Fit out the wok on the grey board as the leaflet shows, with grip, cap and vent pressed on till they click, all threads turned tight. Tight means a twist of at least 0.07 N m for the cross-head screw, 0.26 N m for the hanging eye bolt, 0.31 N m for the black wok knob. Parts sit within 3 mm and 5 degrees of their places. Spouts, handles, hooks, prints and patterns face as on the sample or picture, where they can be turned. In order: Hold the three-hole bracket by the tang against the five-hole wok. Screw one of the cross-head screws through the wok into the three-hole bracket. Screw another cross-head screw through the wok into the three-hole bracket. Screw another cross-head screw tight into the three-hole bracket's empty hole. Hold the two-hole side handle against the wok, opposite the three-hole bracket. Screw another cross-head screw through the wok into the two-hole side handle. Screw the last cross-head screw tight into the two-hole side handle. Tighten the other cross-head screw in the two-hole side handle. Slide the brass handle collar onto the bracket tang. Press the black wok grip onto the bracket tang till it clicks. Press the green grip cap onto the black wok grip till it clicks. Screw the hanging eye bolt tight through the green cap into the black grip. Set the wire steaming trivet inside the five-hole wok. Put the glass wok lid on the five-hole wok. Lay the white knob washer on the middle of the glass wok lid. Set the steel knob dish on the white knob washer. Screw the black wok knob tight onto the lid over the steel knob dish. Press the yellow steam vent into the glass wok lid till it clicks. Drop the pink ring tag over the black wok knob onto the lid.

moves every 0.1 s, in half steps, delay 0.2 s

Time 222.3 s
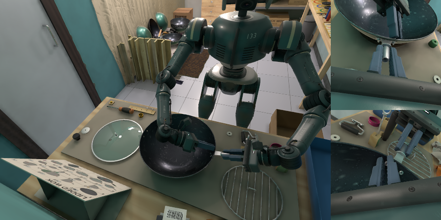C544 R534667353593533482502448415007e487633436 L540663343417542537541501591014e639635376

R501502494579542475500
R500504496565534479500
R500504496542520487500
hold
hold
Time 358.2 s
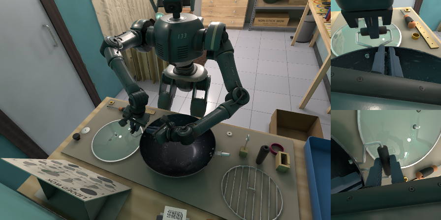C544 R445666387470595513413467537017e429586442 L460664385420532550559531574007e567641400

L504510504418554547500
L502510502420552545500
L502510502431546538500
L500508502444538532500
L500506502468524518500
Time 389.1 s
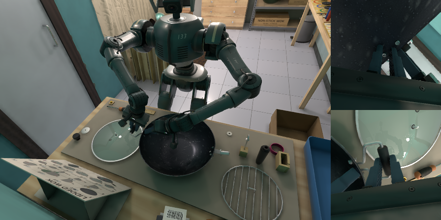C544 R444666387470594515413466537017e429586442 L459667382418552525442426465015e573618392

hold
L497500506500502502494
hold
L498498504500502502496
hold
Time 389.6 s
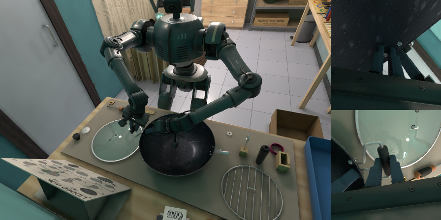C544 R444666387469594515413466537017e429586442 L460667383418552526442428462009e573618392

hold
L498500504500502500497
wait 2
L498500504491506505500
L498498504477516511500
L496498504462526518500
L495498505451534522500
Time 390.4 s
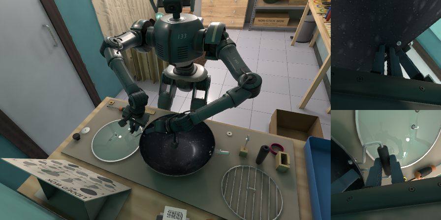C544 R444666387470594514413466537017e429586442 L460667383418551526443426464007e573618392

L495498505443538525500
L495498505441538525500
L495498505445536524500
L497498506451530522500
L497500506464522516500
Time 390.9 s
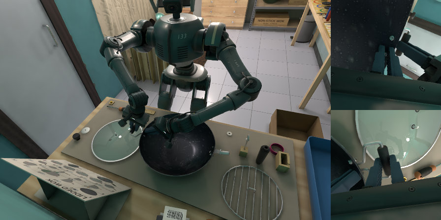C544 R444666387470594514413466537017e429586442 L459666382416547527454412513007e574624394

L497502506481512508500
hold
hold
L499502506498504502508
hold
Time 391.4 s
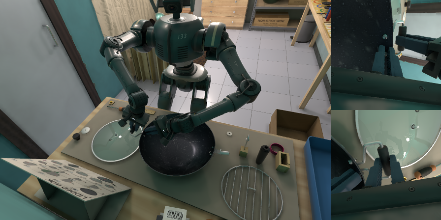C544 R444666387470594514413466537017e429586442 L459665383415545527467414540007e574627395

hold
L500502498
L500502498502498498500
L500502498520486488500
L502504498541474477500
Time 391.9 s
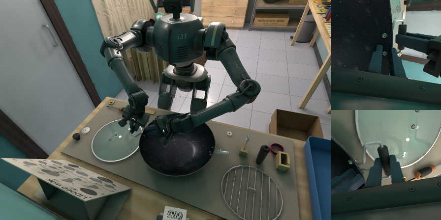C544 R444666387469594515413466537017e429586442 L459666383415545528468414541015e574628395

L502506498562462469500
L504506498572456466500
L504506500568456470500
L502504502555462478500
L500502504532478488500
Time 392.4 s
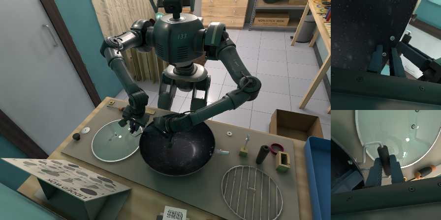C544 R444666387469594515414466537017e430586442 L459666383418550527446416494015e573622393

L497500506513494495500
L497498506
hold
L497498506500502502494
hold
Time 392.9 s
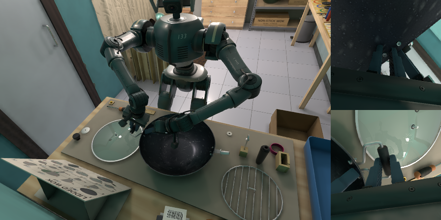C544 R444666387469594515414466537017e430586441 L460667382419552526442428462015e573618392

L495496505500500502496
L497498506500500500497
hold
L497498506500502502497
hold
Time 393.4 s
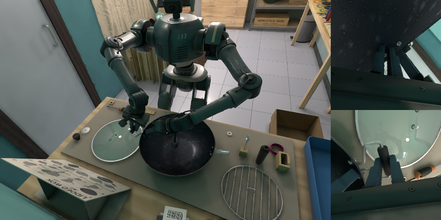C544 R444666387469594515414466537017e430586442 L460667382418552526442428462007e573618392

hold
L497498506498504502500
L495498505485512508500
L495498505470522515500
L495496505455532521500
L495496505445538526500
L495496505440538527504
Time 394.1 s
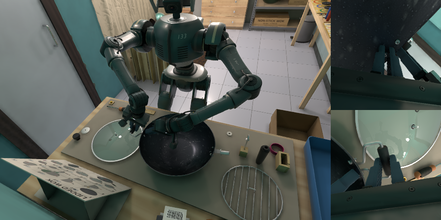C544 R444666387469594515414466537017e430586442 L459667382418550526444420477007e573620393

L495496505443538525500
L497498508449534522500
L497498508457528519500
L499500508474516513500
L499502508489508505500
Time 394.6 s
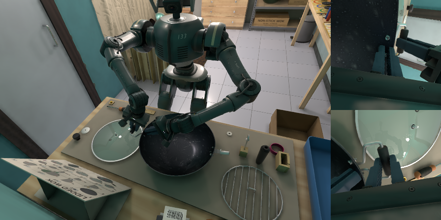C544 R444666387469594515414466537017e430586442 L459666382415546527463413532007e574627395

hold
hold
L507498507500504500519
L514496504506500497500
L512492499532486486500e503476492
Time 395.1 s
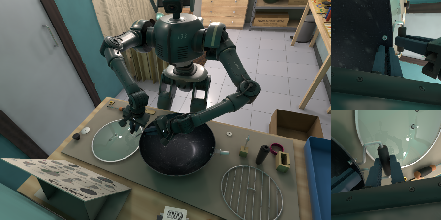C544 R444666387469594515414466537017e430586442 L459665382415545527468414540007e575629395

L507494491559470475500e495464487
L501498490574462468500e489468489
L499500492578458467500e487472490
L499500494578456467500
L499500492579454465500
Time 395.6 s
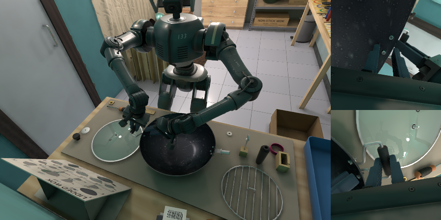C544 R445666387469594515413466536017e430586441 L461665381417547530448415491025e575623394

L499500492579454465500
L499500492577454465500
L499502492577454463500
L499500492577454463500
L499500494575452462500
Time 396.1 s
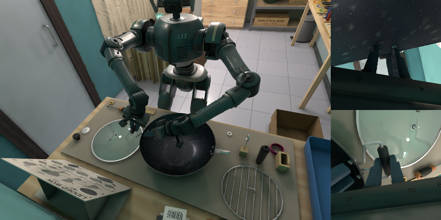C544 R445666387469594515413466536017e430586441 L460665379420551532447466422025e571616391

L499500494575450462500
L499502492573450460500
L499502492573452462500
L499500492564456465500
L498500496554464470500
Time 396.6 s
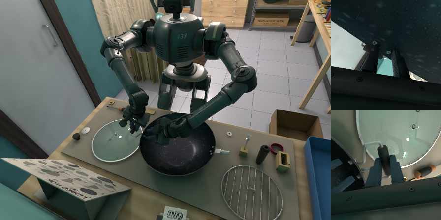C544 R445666387469594515413466536017e430586441 L460665377424555535488541410025e565608390

L498498498530478483500
L500500500511492493500
hold
hold
L498502502500500502493
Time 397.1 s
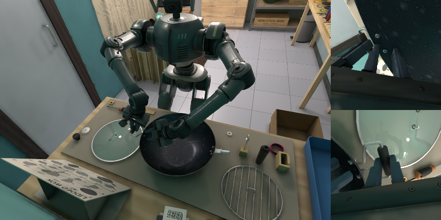C544 R445666387469594515413466536017e430586441 L460665376426557536516567428025e561603389

L496504502
L494506503
L492504503498500500496
L492504503
L492504503
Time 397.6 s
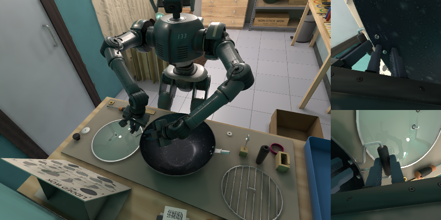C544 R445666387469594515413466536017e430586441 L459666377425556536516568428015e560604389

L494506503
L494504501
hold
L498502502
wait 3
L498502502502500500496
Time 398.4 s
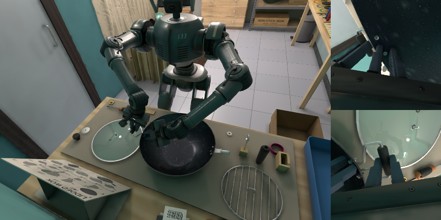C544 R445666387469594514413466536017e430586441 L457667377425556536516567427014e559605389

hold
L498502504500502500497
hold
L498502502500500500497
hold
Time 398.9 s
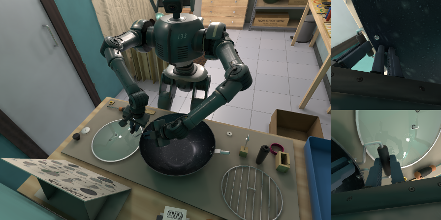C544 R445666387469594514413466537017e430586441 L457667377426556536516567428008e559605389

hold
hold
L498504502487508505500
L498504502465522510500
L498506500440534517500
L498506498421546523500
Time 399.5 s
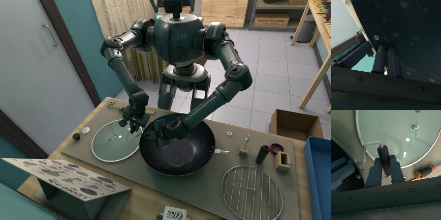C544 R445666387469594515413466537017e430586441 L457667377426557535514565425006e559605389

L498506498412552528500
L498506498410552528500
L496504498408552527500
L496504498406554527500
L494504497406554527500
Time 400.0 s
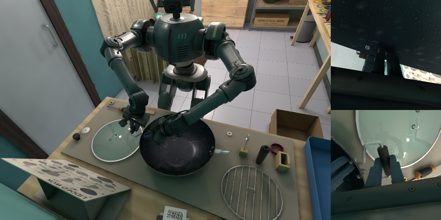C544 R445666387469594514413466537017e430586442 L457667376424561523473501404006e564606390

L494502497406554525500
L494502499408554525500
L494502501408554527500
L494500501408552527500
L494500503406552527500
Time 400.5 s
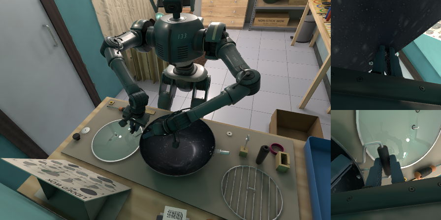C544 R445666387469594514413466536017e430586442 L457667375417554510447427457006e571614391

L491500505408554527500
L491500507408554527500
L493500507408552527500
L493500509406552527500
L493500509406552527500
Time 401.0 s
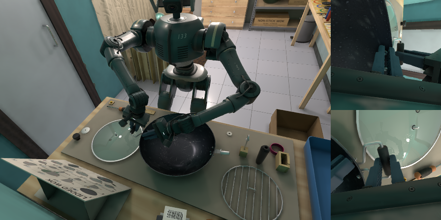C544 R445666387469594514413466536017e429586442 L456665375409539511471418549007e575632397

L493500511408552527500
L495502511415548524500
L495502511425542521500
L495502509448532516500
L493502507473516509500
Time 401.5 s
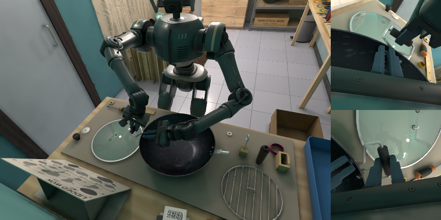C544 R445666387469594514413466536017e430586442 L456665376408531524518481596007e571644402

hold
hold
L493502507498502500508
hold
L493502505
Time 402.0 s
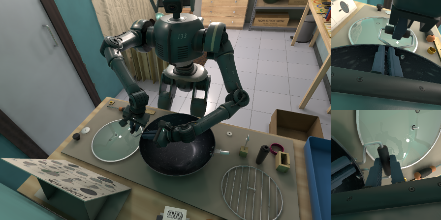C544 R444666387469594514413466536017e429586442 L456665376409531528531505595007e569645403

L496504504500500500500
L496504502504498498500
L494504501521488492500
L494504499542476487500
L494506497563466481500
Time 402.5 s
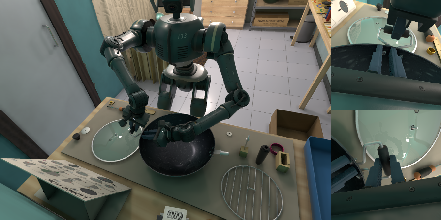C544 R444666387469594514413466536017e430586442 L456665377409531528531503595015e569645403

L496508496575460477500e518476488
L498512496582456473500
L500514498584456474500
L500512500584456474500
L500512500582454473500
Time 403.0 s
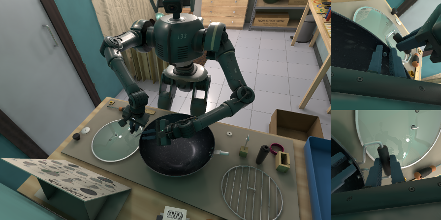C544 R444666387469594514413466537017e429586442 L455664375407533517495444583015e573640400

L500510500582454473500
L502510502582454471500
L504512502580454467500
L504512502578456467500
L505512505570462470500e472432481
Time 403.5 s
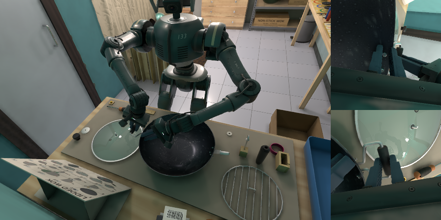C544 R444666387468594515414465537017e430586441 L455666374411545508456411515015e574627395

L504510500558470473500e471450487
L502508498534482482500e483476494
Le488490497
hold
L500506500502500498500
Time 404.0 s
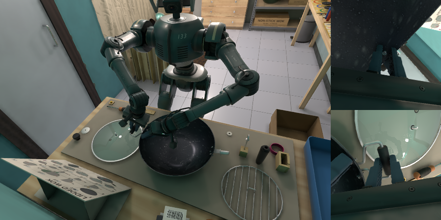C544 R444666387468594515414465536017e430586441 L456667375419558512442428462015e569613391

hold
hold
L500504500500500498495
hold
L500504500500500498496
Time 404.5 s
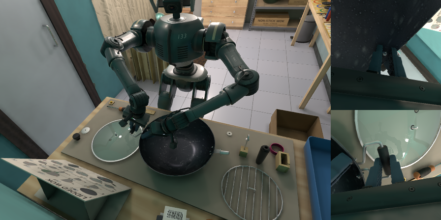C544 R444666387468594515414465536017e430586441 L456667375419558512442428461015e569613391

L500504500498500500497
L498502500483508506500
L498500500464520514497
L496500500449528522500
L496500502441534525500
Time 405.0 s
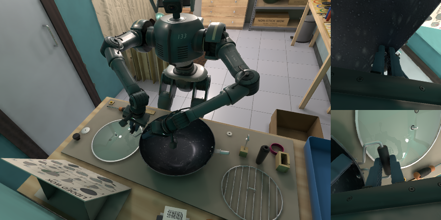C544 R444666387468594514414465536017e430586441 L456667375418557511443424470007e569613391

L496500502436536527500
L494500503434538529500
L494500503434540529500
L493500505438540527500
L495500505445536524500
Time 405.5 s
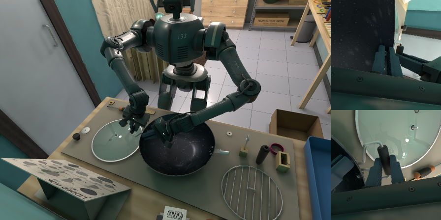C544 R444666387468594514413465536017e430586441 L456666375410542510463413532007e575627395

L495500505455528519500
L496502504473518511500
L496502504
hold
hold
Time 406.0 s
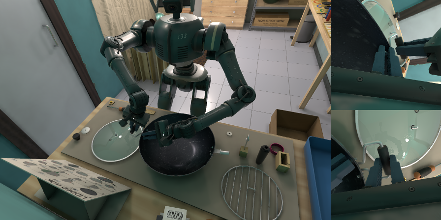C544 R444666387468594514414465536017e430586442 L456665375407533518487427568007e573639400

L496504504498500502508
hold
L496504502498502500500
L498506500
L498506498511492495500
L498506498534480488500
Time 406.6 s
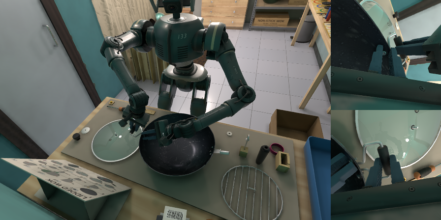C544 R444666387469594514413465536017e430586441 L455665375407532518488428568014e573639400

L500508496555466478500
L502510498572458472500
L504510500582454467500
L502508502585452466500
L504508504579456465500
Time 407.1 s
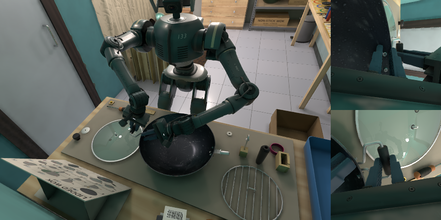C544 R444665387469594514413466536017e430586442 L456665374409539510466412535015e575632397

L504508504568464466500e466422478
L504508500549476474500e473446487
L502508498524488485500e483476494
hold
hold
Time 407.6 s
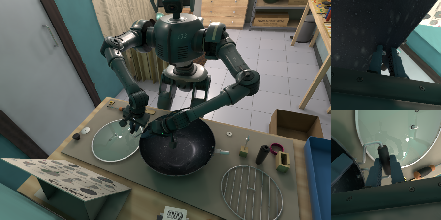C544 R444666387469594515413466536017e430586441 L456666375419557511443426464015e569613391

hold
L500504500500500500494
hold
L500506502
L498502500500502498497
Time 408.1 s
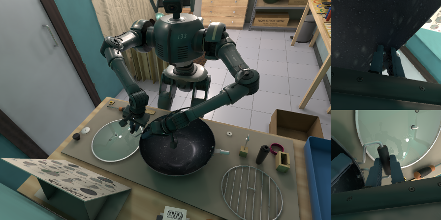C544 R444665387469594514413465536017e430586441 L456667375419558512443428461008e569612391

hold
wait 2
L498502500500500500500
L498502500492504503500
L498502500475514509500
L496500500458522517500
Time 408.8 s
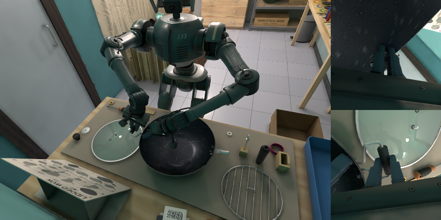C544 R444665387469594514413465536017e430586441 L456667375420558512442428461007e569612391

L496500502447530522500
L494498501441534525500
L494498503439536525500
L495498505441534523500
L495500505449532522500
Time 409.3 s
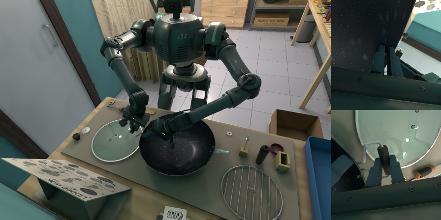C544 R444666387469594514413466536017e430586442 L456666375413549508451413500007e573621393

L496500504464524516500
L496502504
hold
hold
L496502504498502502511
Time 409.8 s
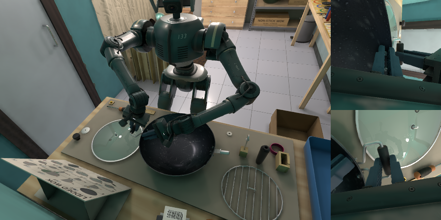C544 R444666387469594514413466536017e430586442 L456665375409539511468414541007e575632397

hold
hold
hold
hold
hold
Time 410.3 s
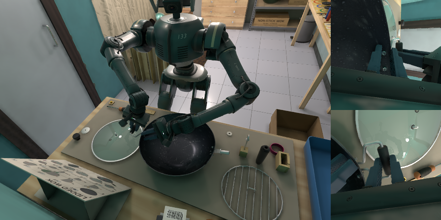C544 R444666387469594514413466536017e430586441 L456665375408539511469415542018e575632397

L504502498
L515492494
L523482491
L529476489
L521480494
hold
